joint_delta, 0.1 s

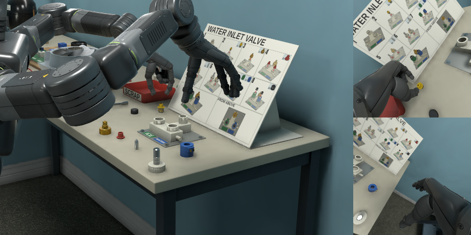R joints 118 53 -84 102 -91 76 -151, 533 -204 202, 0 0 -100, 92 38 0, 96, tips 15 -12 123, 21 106 124, 4 106 125, -13 107 122, -28 104 102. L joints 124 71 -110 120 70 -66 53, 492 302 73, 0 1 -100, -100 1 0, 15, tips 15 -26 124, 15 -68 126, 6 -44 75, -10 -40 66, -21 -39 59. Torso joints 196. Camera 261 -1452 564, 15 94 -31, 99 -16 1

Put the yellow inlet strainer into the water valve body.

L493505498494495508492501t500499500i500500500m500500500r500500500l500500500
